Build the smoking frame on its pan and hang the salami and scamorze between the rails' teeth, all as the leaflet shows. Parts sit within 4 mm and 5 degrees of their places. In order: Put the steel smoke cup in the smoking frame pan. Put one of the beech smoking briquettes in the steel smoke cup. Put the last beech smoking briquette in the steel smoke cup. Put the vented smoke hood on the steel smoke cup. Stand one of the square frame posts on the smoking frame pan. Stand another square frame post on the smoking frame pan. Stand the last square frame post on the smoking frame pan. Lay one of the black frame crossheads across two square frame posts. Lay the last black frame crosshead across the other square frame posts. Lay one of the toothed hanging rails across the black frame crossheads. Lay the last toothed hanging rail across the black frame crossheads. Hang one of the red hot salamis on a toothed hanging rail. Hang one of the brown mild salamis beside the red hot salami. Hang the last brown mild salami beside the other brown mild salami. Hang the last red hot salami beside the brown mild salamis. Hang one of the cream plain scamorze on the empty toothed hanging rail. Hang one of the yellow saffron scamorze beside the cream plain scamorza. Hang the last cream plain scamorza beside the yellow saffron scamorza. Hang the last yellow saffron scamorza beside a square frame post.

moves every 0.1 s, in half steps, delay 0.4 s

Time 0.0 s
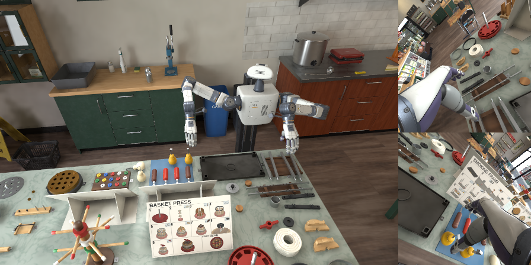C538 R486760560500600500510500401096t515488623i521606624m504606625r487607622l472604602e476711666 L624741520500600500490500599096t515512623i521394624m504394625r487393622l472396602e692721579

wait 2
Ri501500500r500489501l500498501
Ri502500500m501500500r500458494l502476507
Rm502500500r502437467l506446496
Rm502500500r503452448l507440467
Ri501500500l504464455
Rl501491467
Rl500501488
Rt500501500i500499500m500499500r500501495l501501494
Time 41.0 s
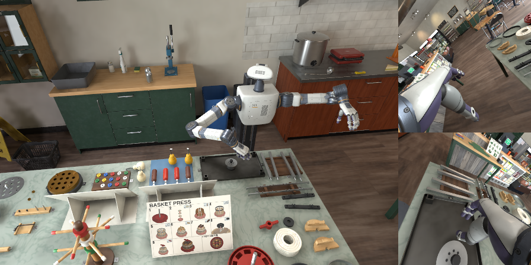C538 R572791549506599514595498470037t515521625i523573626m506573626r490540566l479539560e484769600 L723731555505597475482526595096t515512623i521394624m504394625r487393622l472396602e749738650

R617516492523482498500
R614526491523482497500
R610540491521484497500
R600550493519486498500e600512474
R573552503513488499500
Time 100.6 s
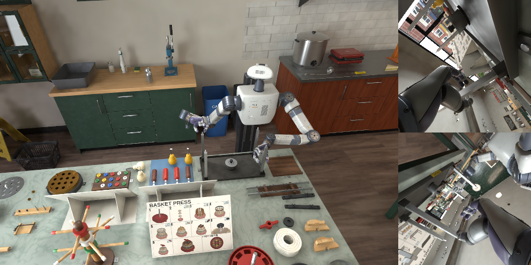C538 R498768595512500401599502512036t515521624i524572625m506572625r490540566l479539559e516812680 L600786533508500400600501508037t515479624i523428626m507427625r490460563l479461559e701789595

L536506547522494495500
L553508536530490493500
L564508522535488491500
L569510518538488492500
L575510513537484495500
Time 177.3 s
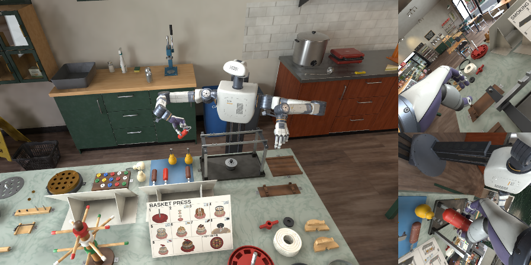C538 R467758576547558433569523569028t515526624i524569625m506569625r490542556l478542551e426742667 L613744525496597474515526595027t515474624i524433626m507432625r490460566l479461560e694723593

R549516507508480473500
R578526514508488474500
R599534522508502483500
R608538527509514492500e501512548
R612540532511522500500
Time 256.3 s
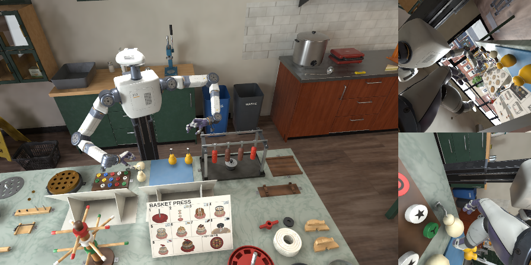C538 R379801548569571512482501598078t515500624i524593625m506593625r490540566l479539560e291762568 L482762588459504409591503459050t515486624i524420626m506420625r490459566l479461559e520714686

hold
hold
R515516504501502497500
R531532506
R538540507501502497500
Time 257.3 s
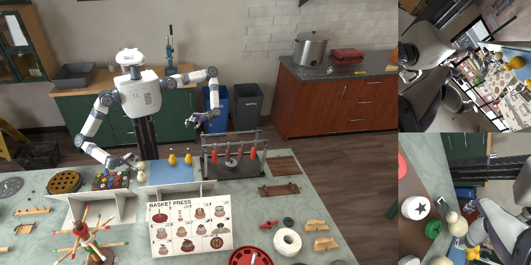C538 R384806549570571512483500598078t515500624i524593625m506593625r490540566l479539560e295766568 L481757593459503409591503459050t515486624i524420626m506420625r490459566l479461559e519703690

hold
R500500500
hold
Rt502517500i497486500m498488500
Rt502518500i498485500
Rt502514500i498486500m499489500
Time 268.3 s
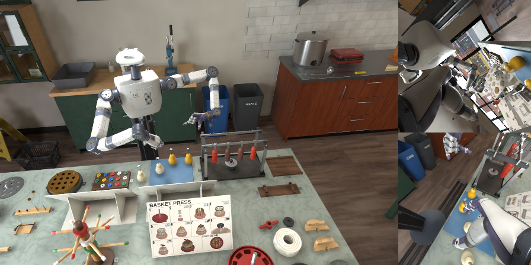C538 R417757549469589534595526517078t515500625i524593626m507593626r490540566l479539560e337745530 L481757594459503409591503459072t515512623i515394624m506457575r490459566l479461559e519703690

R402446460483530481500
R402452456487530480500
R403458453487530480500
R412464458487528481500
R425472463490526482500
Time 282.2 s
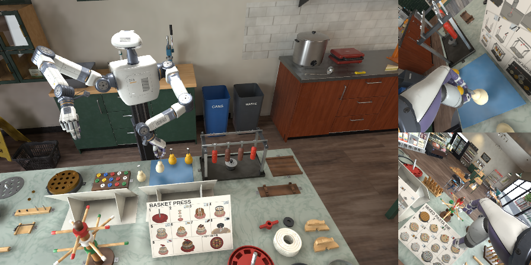C538 R344685487509596475535474410078t515500625i524593626m507593626r490540566l479539560e280622581 L433769530484598491403483485003t515466624i516441625m507455562r490458557l479459552e478700581

L555480441481488537500t501487496i502512496
L555482441481488537500t501485495i502513495
L554482444481488537500
L555480445481488537500
L554478450481486537500t502484495
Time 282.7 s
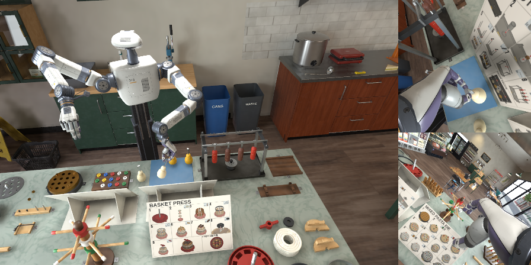C538 R344685487509596475535474410078t515500625i524593626m507593626r490540566l479539560e280622581 L446763514457587474414452481004t516467624i516442625m507455562r490457556l478458551e491699589

L555478456481486537500
L557474462481484537500
L558474468480484535500
L559472474480484535500
L559472481483484536500
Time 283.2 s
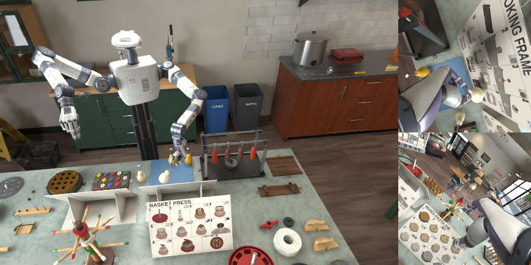C538 R344685487509596475535474410078t515500625i524593626m507593626r490540566l479539560e280622581 L458758500437565457435426482003t515467624i516442625m507455562r490457556l478458551e497702595

L559470485483484536500
L559468490483482536500
L557468495483482536500
L556466499483482536500
L557466506482482534500
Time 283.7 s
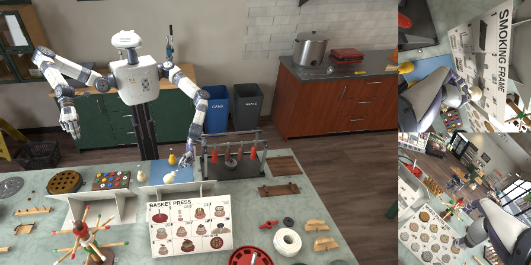C538 R345685487509596475535474410078t515500625i524593626m507593626r490540566l479539560e280622581 L472750492429537441462408488004t515468624i516442625m507455562r490457556l478458551e500705600

L555464511482482534500
L555464515483482536500
L554462518483480536500t504483494i502511496
L553462521483480536500
L552462525485480535500
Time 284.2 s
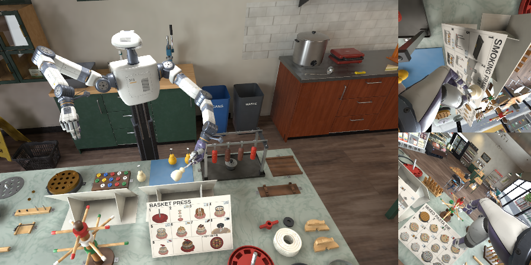C538 R344685487509596475535474410078t515500625i524593626m507593626r490540566l479539560e280622581 L486741490432507427492400498004t515468625i516443624m507455562r490457556l478458551e504710607

L551462528485480535500
L552460529484480533500
L549460533484480533500
L550460535485478535500t499483494i502512496
L547460538485478535500
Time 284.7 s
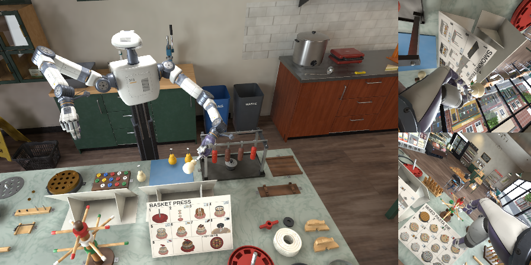C538 R344685487509596475535474410078t515500625i524593626m507593626r490540566l479539560e280622581 L500731494447479418520403511004t517468624i516442624m507455562r490457556l478458551e507715616

L548460540485478535500t496485495i502514496
L547458543484480533500i503516495
L546458541487478534500
L546462541488478533500t499494498
L546464541489478535500t498508503i498494502m499502512r500503510l501503509
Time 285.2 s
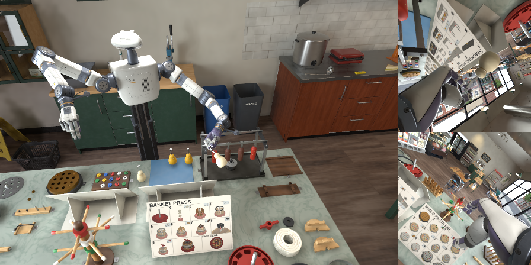C538 R345685487509596475535474410078t515500625i524593626m507593626r490540566l479539560e280622581 L513721501472458414543414528002t520465624i516440625m507455562r490457556l478458551e509721628

L548466540489478535500t498506503
L538472531491484528500
L518486516496492515500
L504496505
hold
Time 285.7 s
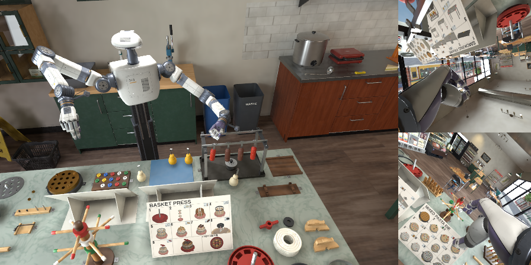C538 R344685487509596475535474410078t515500625i524593626m507593626r490540566l479539560e280622581 L526710512502445417558433546000t516460622i517447624m506456565r490458559l479459553e510726640

hold
hold
hold
hold
hold
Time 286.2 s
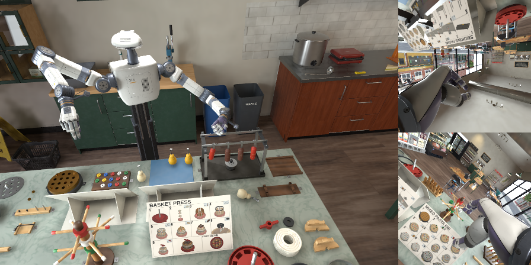C538 R344685487509596475535474410078t515500625i524593626m507593626r490540566l479539560e280622581 L531706516515443419563442552000t515465625i516442626m506457574r490460566l479461560e509727644

hold
hold
hold
hold
hold
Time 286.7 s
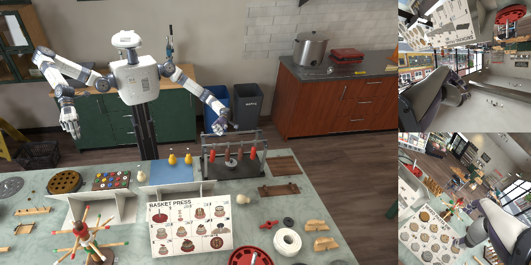C538 R344685487509596475535474410078t515500625i524593626m507593626r490540566l479539560e280622581 L531706516515443419563442552000t515465625i516442626m506457574r490460566l479461560e509727644

hold
hold
hold
hold
hold
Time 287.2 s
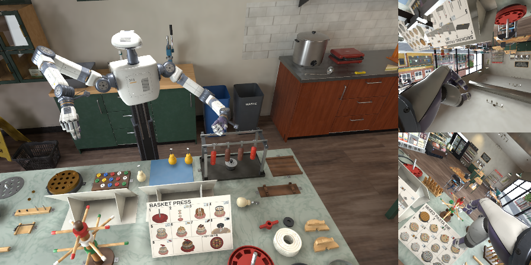C538 R344685487509596475535474410078t515500625i524593626m507593626r490540566l479539560e280622581 L531706516515443419563442552000t515465625i516442626m506457574r490460566l479461560e509727644

hold
hold
hold
hold
hold
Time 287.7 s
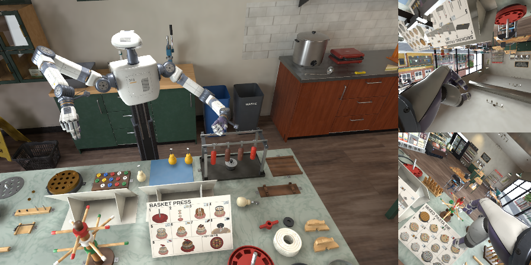C538 R344685487509596475535474410078t515500625i524593626m507593626r490540566l479539560e280622581 L531706516515443419563442552000t515465625i516442626m506457574r490460566l479461560e509727644

hold
hold
hold
hold
hold
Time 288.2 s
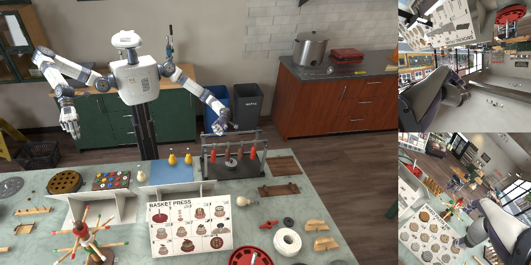C538 R344685487509596475535474410078t515500625i524593626m507593626r490540566l479539560e280622581 L531706516515443419563442552000t515465625i516442626m506457574r490460566l479461560e509727644

hold
hold
hold
hold
hold
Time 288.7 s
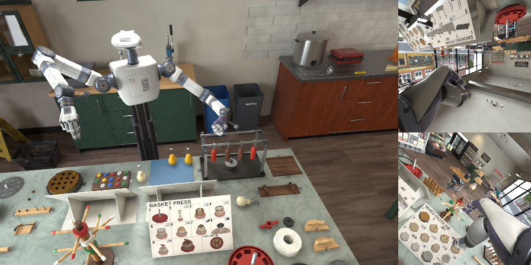C538 R344685487509596475535474410078t515500625i524593626m507593626r490540566l479539560e280622581 L531706516515443419563442552000t515465625i516442626m506457574r490460566l479461560e509727644

hold
hold
hold
hold
hold
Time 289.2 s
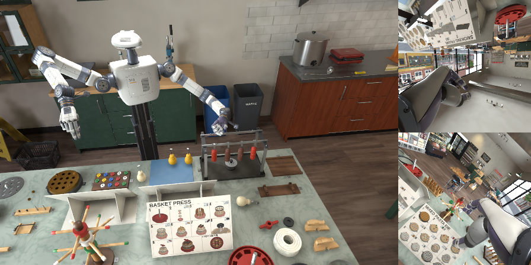C538 R344685487509596475535474410078t515500625i524593626m507593626r490540566l479539560e280622581 L531706516515443419563442552000t515465625i516442626m506457574r490460566l479461560e509727644

hold
hold
hold
hold
hold
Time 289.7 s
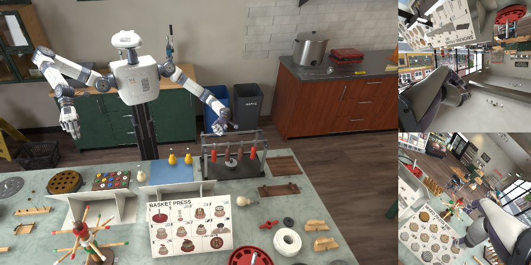C538 R344685487509596475535474410078t515500625i524593626m507593626r490540566l479539560e280622581 L531706516515443419563442552000t515465625i516442626m506457574r490460566l479461560e509727644

hold
hold
hold
hold
hold
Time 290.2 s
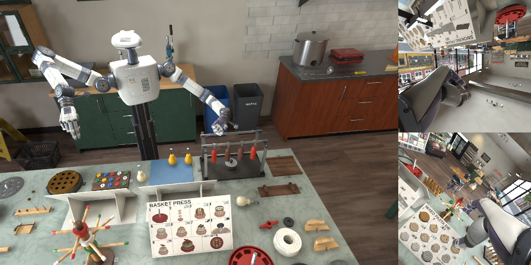C538 R344685487509596475535474410078t515500625i524593626m507593626r490540566l479539560e280622581 L531706516515443419563442552000t515465625i516442626m506457574r490460566l479461560e509727644

hold
hold
hold
hold
hold
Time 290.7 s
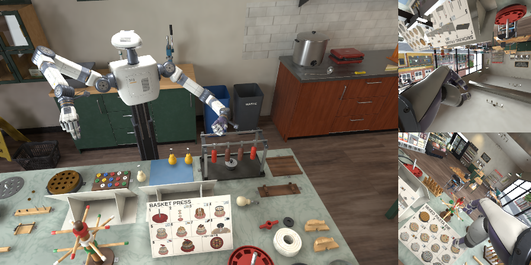C538 R344685487509596475535474410078t515500625i524593626m507593626r490540566l479539560e280622581 L531706516515443419563442552000t515465625i516442626m506457574r490460566l479461560e509727644

hold
hold
hold
hold
hold
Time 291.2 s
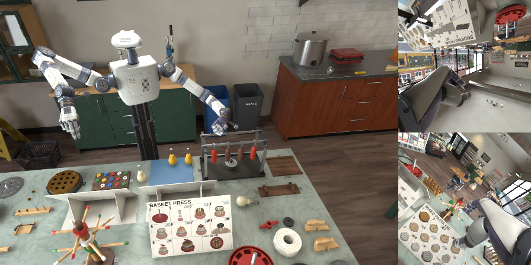C538 R344685487509596475535474410078t515500625i524593626m507593626r490540566l479539560e280622581 L531706516515443419563442552000t515465625i516442626m506457574r490460566l479461560e509727644

hold
hold
Lt500502500i500497501m500500501
Lt500511502i499487502m500499511
Lt500528502i502474502m499490531
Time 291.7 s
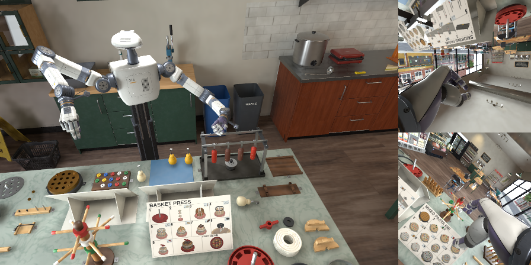C538 R344685487509596475535474410078t515500625i524593626m507593626r490540566l479539560e280622581 L531706516515443419563442552000t515465625i516442626m506457574r490460566l479461560e509727644

Lt500536500i504464500m498462546
Lt500534497i505473499m500442536
Lt500522496i506480496m502451516
Lm502476502
Li503494498m501491499
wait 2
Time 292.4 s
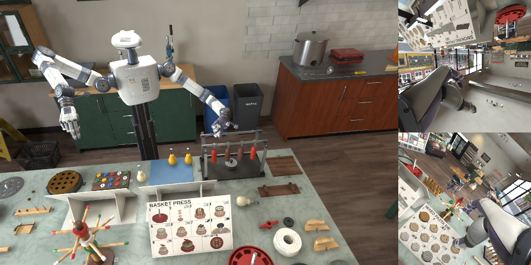C538 R344685487509596475535474410078t515500625i524593626m507593626r490540566l479539560e280622581 L531706516515443419563442552074t515502626i519404627m504421624r490460566l479461560e509727644

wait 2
Lt500497501i500499500m500501500
L504502505501502488500t500490501i500510500m500512500
L507506512501502478500t500491501
L513508519503504468500t500494500i500503499m500505500
L513508520503504462500t500498500i500499500m500501500
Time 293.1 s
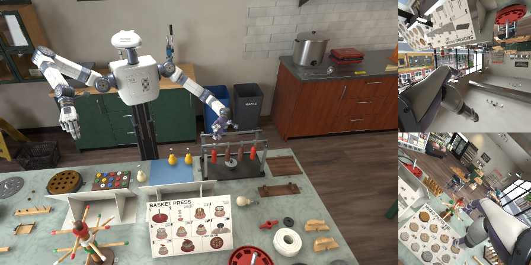C538 R344685487509596475535474410078t515500625i524593626m507593626r490540566l479539560e280622581 L531706516515443419563442552096t515513623i524397625m506394625r490460566l479461560e509727644

L517506519502504460500t500493501i500503500m500504500r500500499l500500499
L515508520502504460500t500497500i500502500m500503500r500500501l500501500
L515508520504506459500t500494500i500502500r500499500l500500499
L515508520504506459500t500501500i500499500r500500501l500500501
L515508520503506457500t500502500
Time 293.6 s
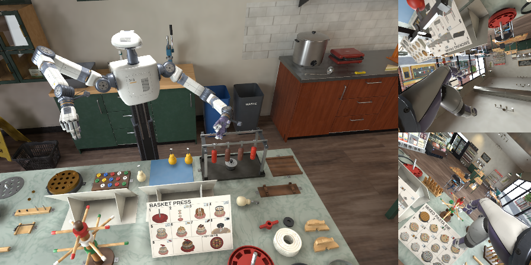C538 R344685487509596475535474410078t515500625i524593626m507593626r490540566l479539560e280622581 L532708519502443418552430550083t515502624i524405625m506404625r490460566l479461560e511725646

L515508520502504460500
L516504521502504460500
L513504520504504459500
L513504520504504459500l500500499
L513506519504506459500
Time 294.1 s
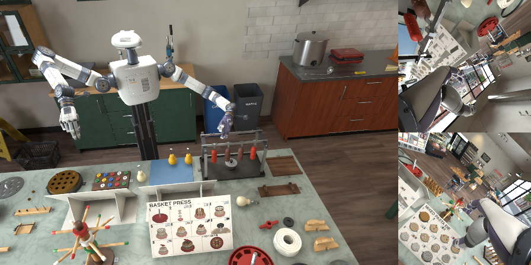C538 R344685487509596475535474410078t515500625i524593626m507593626r490540566l479539560e280622581 L535710523479448417526416547076t515499625i524407625m506407625r490460566l479461560e514721649

L513506520502506460500
L513506519502506460500
L513506519504504459500
L513504519504504459500
L513504519504504459500
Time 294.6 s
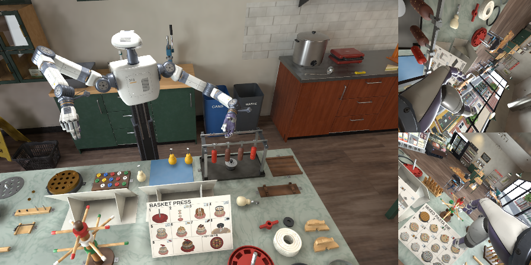C538 R344685487509596475535474410078t515500625i524593626m507593626r490540566l479539560e280622581 L538712528460461417498410544077t515499624i524407625m506407625r490460567l478461559e516717652

L513504519502506460500
L513504519502506460500
L513504519502504460500
L511504519503504457500
L511504519504504459500
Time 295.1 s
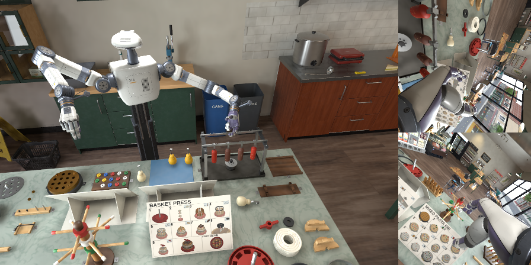C538 R344685487509596475535474410078t515500625i524593626m507593626r490540566l479539560e280622581 L541714533446479419469415542077t515499624i524407625m506407625r490460567l478461559e518713655

L511502519504504459500
L511504519502504460500
L509504520502506460500
L511504519502506460500
L511504519504504459500
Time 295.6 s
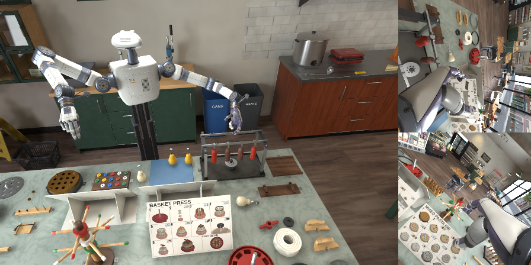C538 R344685487509596475535474410078t515500625i524593626m507593626r490540566l479539560e280622581 L543715538439501421443430543077t515499624i524407625m506407625r490460567l478461559e520709660

L509506520504504459500
L509504520504504459500
L509504520502506460500
L508504518502506460500
L508504518502506460500
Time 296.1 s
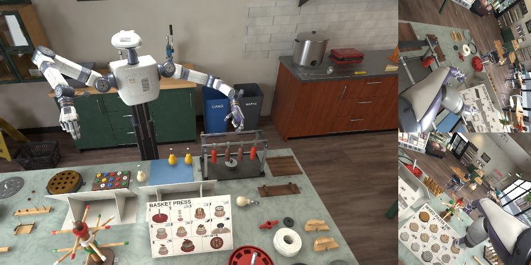C538 R344685487509596475535474410078t515500625i524593626m507593626r490540566l479539560e280622581 L546717543440524424424452544077t515499624i524407625m506407625r490460567l478461559e521705665

L508504518502504460500
L508506518503504462500
L507504516503504466500
L505502511502502475500
L501502506501502487500
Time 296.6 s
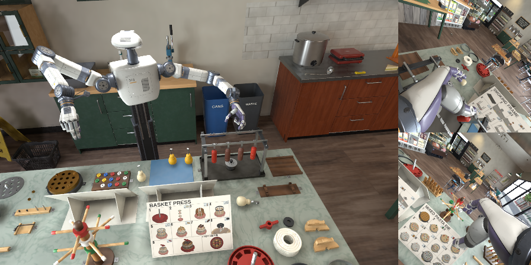C538 R344685487509596475535474410078t515500625i524593626m507593626r490540566l479539560e280622581 L548719548449545427414479547077t515499624i524407625m506407625r490460567l478461559e521701671

hold
hold
hold
B500501499
B501504496
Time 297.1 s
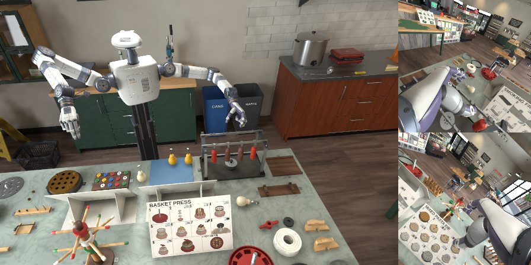C538 R344685487509596475535474410078t515500625i524593626m507593626r490540566l479539560e280622581 L550721551460558429413500549077t515499624i524407625m506407625r490460567l478461559e521697676

B503509491
L503502501 B506515486
L506504499500500500500 B507520482
B508525478
B510530473
L501500502 B511536468
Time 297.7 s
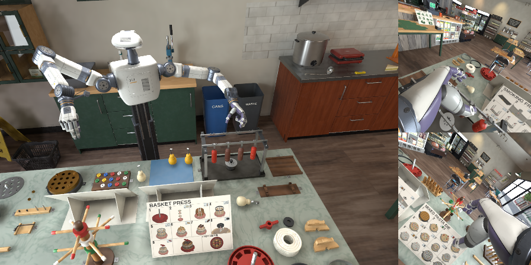C538 R344685488509596475534474410078t515500625i524593626m507593626r490540566l479539560e281622583 L550720549459558430414500550077t515499624i524407625m506407625r490460567l478461559e523697675

B512541465
B512545461
B511549458
B511554455
B510560452
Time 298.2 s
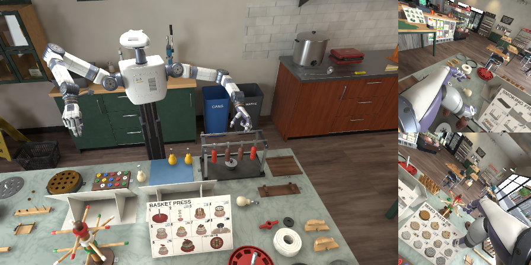C538 R345685494507596475526474407078t515500625i524593626m507593626r490540566l479539560e290622594 L556721537453558434418500558077t515499624i524407625m506407625r490460567l478461559e540697664

B508563449
B507567447
B504569446
B501572444
B498574443
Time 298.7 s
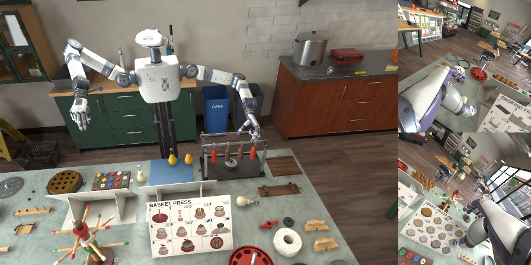C538 R349685507503596474511474404078t515500625i524593626m507593626r490540566l479539560e311622615 L564721516443558442429500570077t515499624i524407625m506407625r490460567l478461559e569697644

B495576442
B492574442
B489574441
B486574442
B482571444
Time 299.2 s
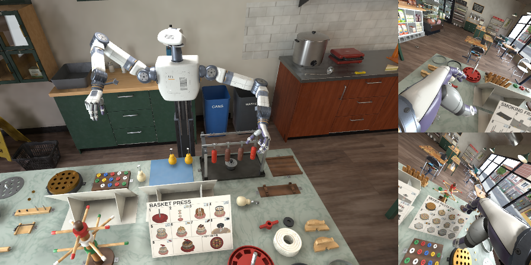C538 R359685530498596474491474404078t515500625i524593626m507593626r490540566l479539560e344622643 L572721495432558455444500583077t515499624i524407625m506407625r490460567l478461559e602697619

B480569444
B479565446
B477560449
B476556451
B475552453
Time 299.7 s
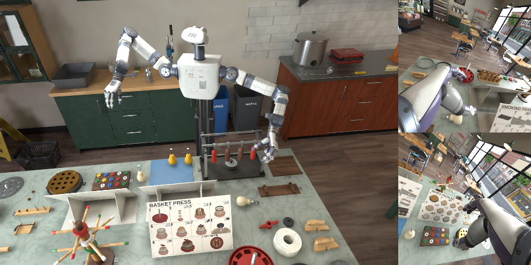C538 R375685559492596475471474408078t515500625i524593626m507593626r490540566l479539560e384622673 L575721480424558470463500593077t515499624i524407625m506407625r490460567l478461559e631697595

B475547456
B476542460
B477538463
B479533467
B481528471
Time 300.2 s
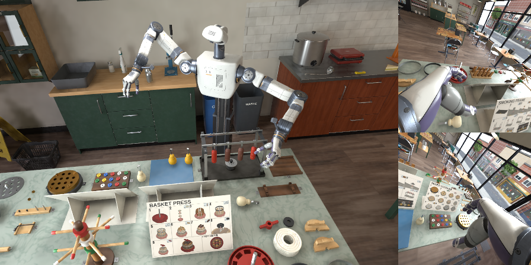C538 R393685589487596477454474415078t515500625i524593626m507593626r490540566l479539560e423622699 L574721473420558485481500598077t515499624i524407625m506407625r490460567l478461559e651697576

B484522476
B487518480
B489514484
B492510489
B495506494
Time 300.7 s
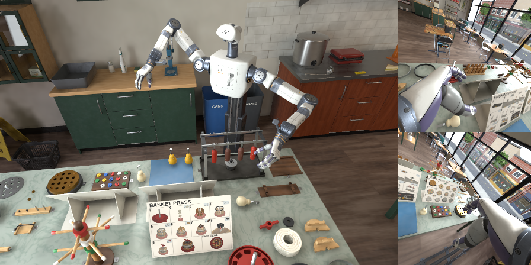C538 R407685611484596479443474422078t515500625i524593626m507593626r490540566l479539560e451622716 L572721472419558496494500600077t515499624i524407625m506407625r490460567l478461559e661697564

hold
hold
hold
hold
hold
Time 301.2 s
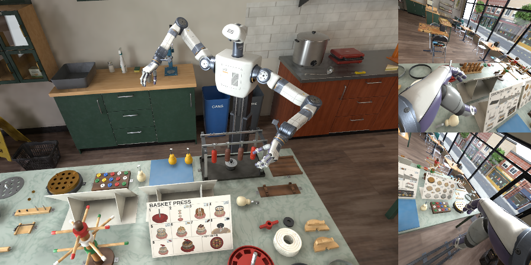C538 R413685620483596480439474425078t515500625i524593626m507593626r490540566l479539560e463622723 L570721473419558500500500600077t515499624i524407625m506407625r490460567l478461559e664697560

hold
hold
hold
hold
hold
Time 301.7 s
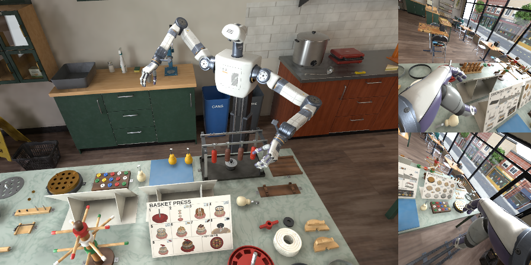C538 R413685620483597480439474425078t515500625i524593626m507593626r490540566l479539560e462622723 L570721473419558500500500600077t515499624i524407625m506407625r490460567l478461559e664697560

R500504500 L500504500
R500512500e500512500 L500512500e500512500
R500524500e500524500 L500524500e500524500
R500534500e501536502 L500534500e500536500
R500542500e500542500 L500542500e500542500
